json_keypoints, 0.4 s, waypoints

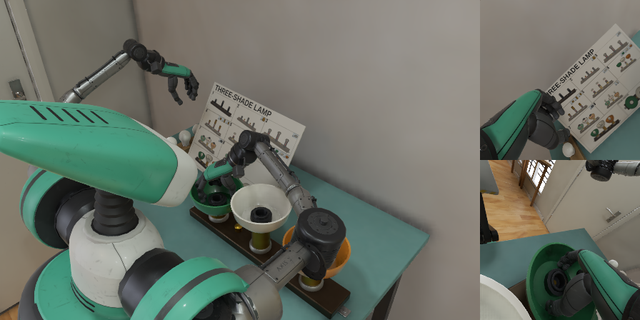R 417 157 94, 1 -1 -100, -53 85 -1, 69, tips 15 5 124, 24 88 125, 7 89 125, -10 40 66, -21 39 59. L 539 429 273, 15 -3 -99, -96 25 -15, 27, tips 15 -25 125, 21 -68 125, 4 -67 125, -13 -68 122, -27 -71 109. Base. Camera -137 -504 823, 57 59 -57, 71 -70 -1
{"right": {"points": [415.8, 158.3, 213.6, 440.2, 119.2, 94.2, 393.0, 194.9, 93.1], "thumb": [15.2, 4.6, 124.2], "index": [24.3, 88.4, 125.4], "middle": [6.5, 89.2, 124.9], "ring": [-9.6, 39.9, 66.3], "little": [-21.1, 38.9, 59.4]}, "left": {"points": [521.4, 433.0, 392.0, 516.3, 435.4, 269.8, 561.5, 423.4, 276.8], "thumb": [15.2, -25.4, 124.5], "index": [20.8, -67.9, 125.4], "middle": [4.0, -67.4, 125.2], "ring": [-12.6, -68.3, 121.8], "little": [-27.3, -70.7, 109.1]}, "base": [0.0, 0.0, 0.000]}

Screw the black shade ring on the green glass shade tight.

{"right": {"points": [415.5, 157.5, 213.3, 457.9, 141.6, 93.6, 374.5, 172.5, 93.0], "thumb": [15.3, 5.6, 124.2], "index": [23.3, 88.4, 125.4], "middle": [6.5, 89.6, 124.9], "ring": [-9.6, 40.0, 66.3], "little": [-20.9, 38.9, 59.4]}, "left": {"points": [521.0, 433.3, 391.7, 515.9, 435.7, 269.5, 561.0, 423.7, 276.5], "thumb": [15.3, -25.3, 124.4], "index": [20.8, -68.6, 125.4], "middle": [3.5, -67.5, 125.4], "ring": [-12.6, -68.9, 121.6], "little": [-27.3, -70.5, 109.1]}}
